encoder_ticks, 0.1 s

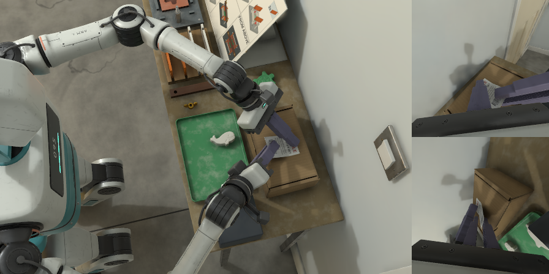R joints 59 31 -47 93 -118 53 112, 656 -37 895, 62 63 -47, -57 -5 -82, 14. L joints 89 16 -82 64 -102 49 10, 718 -25 888, 58 -48 -66, -64 -77 0, 0. Torso joints 203. Base. Camera 439 -408 2033, 5 35 -93, 99 -17 -1
2723,2398,1514,3105,710,2646,3325,14,3060,2226,1119,2771,885,2602,2161,0,203,0,0,2048

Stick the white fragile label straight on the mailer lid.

2726,2434,1515,3143,729,2653,3340,14,3059,2225,1118,2768,888,2605,2158,0,203,0,0,2048
